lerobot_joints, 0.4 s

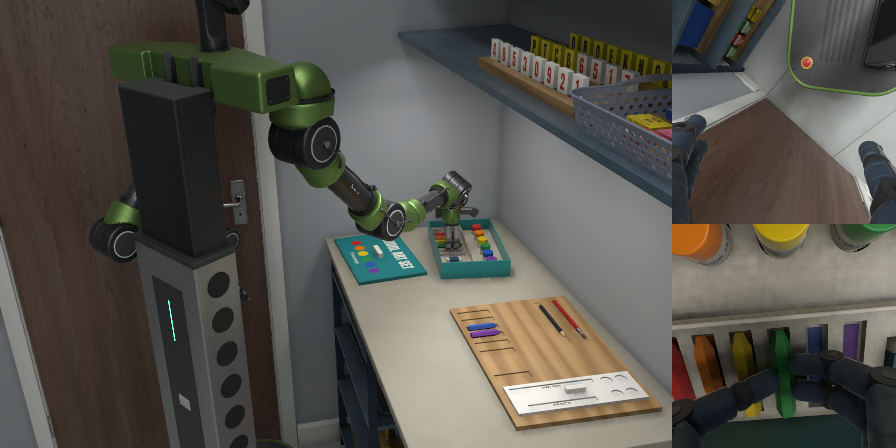R joints -2 37 56 29 -64 131, 730 -150 871, 0 -1 -100, -71 -71 1, 7, tips 0 -12 128, 12 12 131, -12 12 131. L joints 1 -48 125 0 -104 -1, 128 222 768, 21 0 -98, -98 0 -21, 126, tips 0 75 145, 12 -74 147, -12 -74 147. Torso joints 652. Base. Camera -924 -1322 1857, 64 65 -41, 70 -72 -4
{"right_j1.pos": -2.2, "right_j2.pos": 36.8, "right_j3.pos": 55.9, "right_j4.pos": 28.5, "right_j5.pos": -64.0, "right_j6.pos": 131.0, "right_grip.pos": 6, "right_thumb_x.pos": 0.0, "right_thumb_y.pos": -12.0, "right_thumb_z.pos": 128.0, "right_index_x.pos": 11.5, "right_index_y.pos": 12.3, "right_index_z.pos": 130.6, "right_middle_x.pos": -11.5, "right_middle_y.pos": 12.1, "right_middle_z.pos": 130.8, "left_j1.pos": 0.8, "left_j2.pos": -48.4, "left_j3.pos": 125.0, "left_j4.pos": -0.4, "left_j5.pos": -104.4, "left_j6.pos": -0.9, "left_grip.pos": 100, "left_thumb_x.pos": 0.0, "left_thumb_y.pos": 75.2, "left_thumb_z.pos": 145.4, "left_index_x.pos": 11.5, "left_index_y.pos": -74.1, "left_index_z.pos": 146.5, "left_middle_x.pos": -11.5, "left_middle_y.pos": -74.1, "left_middle_z.pos": 146.5, "t1.pos": 652.4, "forward.pos": 0.0, "left.pos": 0.0, "turn_left.pos": 0.0}

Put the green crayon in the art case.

{"right_j1.pos": -2.2, "right_j2.pos": 36.8, "right_j3.pos": 55.1, "right_j4.pos": 28.7, "right_j5.pos": -63.3, "right_j6.pos": 130.6, "right_grip.pos": 0, "right_thumb_x.pos": 0.0, "right_thumb_y.pos": -9.4, "right_thumb_z.pos": 126.9, "right_index_x.pos": 11.5, "right_index_y.pos": 9.5, "right_index_z.pos": 129.3, "right_middle_x.pos": -11.5, "right_middle_y.pos": 10.0, "right_middle_z.pos": 129.3, "left_j1.pos": 0.8, "left_j2.pos": -48.4, "left_j3.pos": 125.0, "left_j4.pos": -0.4, "left_j5.pos": -104.4, "left_j6.pos": -0.9, "left_grip.pos": 100, "left_thumb_x.pos": 0.0, "left_thumb_y.pos": 75.2, "left_thumb_z.pos": 145.4, "left_index_x.pos": 11.5, "left_index_y.pos": -74.1, "left_index_z.pos": 146.5, "left_middle_x.pos": -11.5, "left_middle_y.pos": -74.1, "left_middle_z.pos": 146.5, "t1.pos": 652.4, "forward.pos": 0.3, "left.pos": 0.1, "turn_left.pos": 0.0}
